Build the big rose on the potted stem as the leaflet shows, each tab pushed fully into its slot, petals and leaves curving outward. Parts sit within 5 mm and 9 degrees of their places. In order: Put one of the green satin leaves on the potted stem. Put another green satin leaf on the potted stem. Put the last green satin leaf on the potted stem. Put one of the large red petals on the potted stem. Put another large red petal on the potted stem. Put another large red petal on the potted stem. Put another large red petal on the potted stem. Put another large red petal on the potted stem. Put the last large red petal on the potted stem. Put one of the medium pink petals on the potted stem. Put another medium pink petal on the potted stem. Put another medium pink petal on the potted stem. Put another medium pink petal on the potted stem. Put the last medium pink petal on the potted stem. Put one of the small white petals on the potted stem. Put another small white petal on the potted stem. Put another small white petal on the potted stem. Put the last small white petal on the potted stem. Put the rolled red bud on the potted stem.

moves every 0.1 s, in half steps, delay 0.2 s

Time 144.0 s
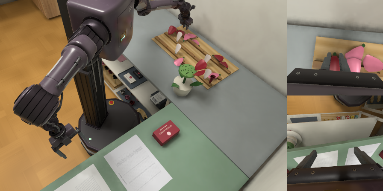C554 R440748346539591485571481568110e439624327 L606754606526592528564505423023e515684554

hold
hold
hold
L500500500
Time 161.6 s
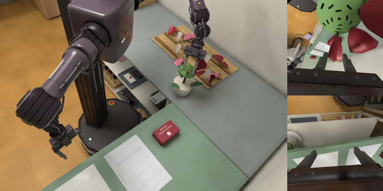C554 R440749346539591485571481568110e440625327 L577704440477573435594501467043e560605538

L498516503
L499520502
L499518502
L499510502
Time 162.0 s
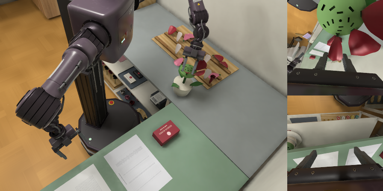C554 R440749346539591485571481568110e440625327 L577706440477572435594501467043e561606538

hold
hold
hold
L496504502505500491490
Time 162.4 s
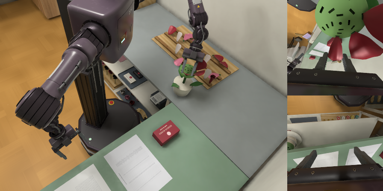C554 R440749346539591485571481568110e440625327 L576708439477572435594501467043e562608537

L494504499508500486538
L496502500508500491500
hold
hold
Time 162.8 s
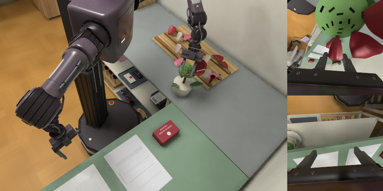C554 R440749346539591485571481568110e440625327 L576709439481576437594496467043e562606536

hold
hold
hold
hold
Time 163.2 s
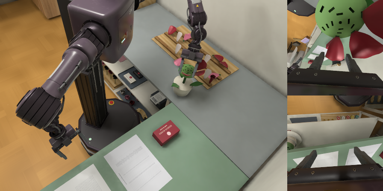C554 R440749346539591485571481568110e440625327 L576709439481576438594496467070e562605535

L502496504
L505484515
L508470530498500499460
L515456550503494499460
